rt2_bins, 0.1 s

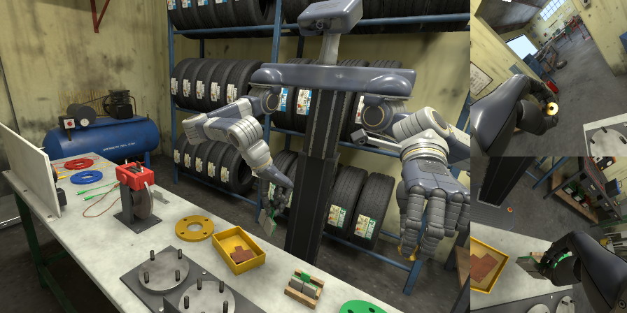R 425 9 1011, 24 12 -96, -82 55 -14, 0, tips 15 40 124, 23 55 125, 6 54 125, -10 41 57, -22 42 51. L 604 291 1153, 44 7 -90, -89 -12 -44, 19, tips 15 -30 124, 23 -64 125, 6 -63 125, -10 -43 56, -22 -42 51. Base. Camera 983 219 1379, -80 -49 -34, -53 84 5

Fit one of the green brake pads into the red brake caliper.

0 131 111 136 130 122 106 255 128 128 128 128 127 128 128 128 128 127 129 127 128 128 128 128 128 128 128 128 128 245 128 128 128 128 128 128 128 128 128 128 128 128 128 128 128 128 128 128
